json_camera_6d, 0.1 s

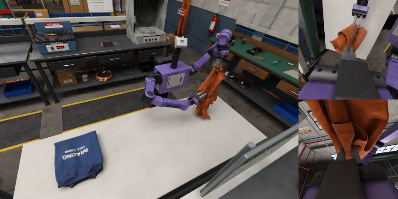R 483 -51 1250, 87 -48 10, -42 -63 65, 23. L 531 -260 1096, 2 85 52, -43 -46 78, 3. Base. Camera 1909, 7 -74 -67
{"right": {"position": [0.483, -0.051, 1.250], "rotation": [0.246, 0.609, 0.754, -0.423, -0.632, 0.649], "gripper": 0.023}, "left": {"position": [0.531, -0.260, 1.096], "rotation": [-0.903, 0.241, -0.355, -0.429, -0.461, 0.777], "gripper": 0.003}, "base": [0.000, 0.000, 0.000]}

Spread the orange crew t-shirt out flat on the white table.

{"right": {"position": [0.484, -0.052, 1.252], "rotation": [0.247, 0.609, 0.754, -0.423, -0.632, 0.649], "gripper": 0.016}, "left": {"position": [0.531, -0.260, 1.096], "rotation": [-0.903, 0.243, -0.356, -0.430, -0.460, 0.777], "gripper": 0.000}, "base": [0.000, 0.000, 0.000]}
